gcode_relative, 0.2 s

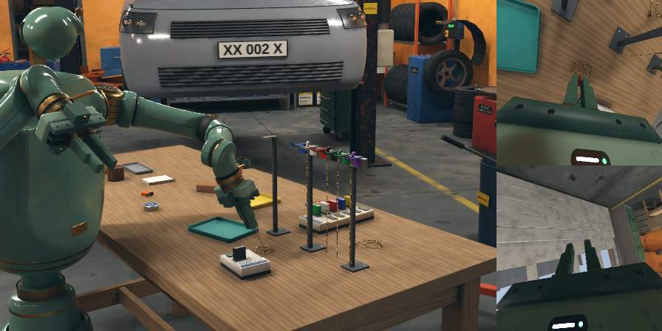R 513 -334 356, 80 -16 -57, 21 98 1, 20. L 528 219 75, 29 26 -92, 92 -33 19, 7. Base. Camera 1199 -1178 595, -42 88 -23, 90 43 -2

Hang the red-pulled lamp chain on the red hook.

T2 G91 G1 X10.0 Y-2.0 Z25.6 A-3.2 B-4.1 C12.2 S0.0
